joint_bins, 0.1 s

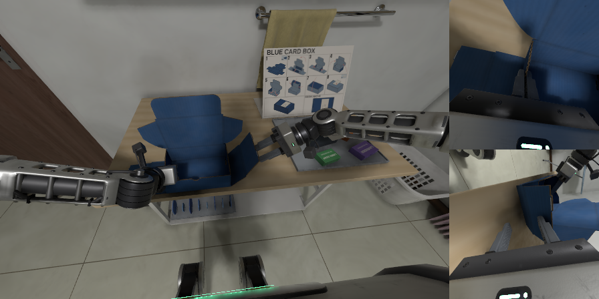R joints 80 60 -106 97 145 -45 -1, 427 -153 83, 0 82 -58, -1 58 82, 55. L joints 78 45 -118 127 10 -75 -72, 431 160 37, 73 0 -69, 1 -100 1, 2. Torso joints 363. Base. Head -6 49. Camera 117 -8 473, 66 -6 -75, -10 -100 0

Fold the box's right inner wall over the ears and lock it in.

127 122 130 130 128 133 133 158 128 128 128 128 128 128 128 0 128 128 128 128 128 128
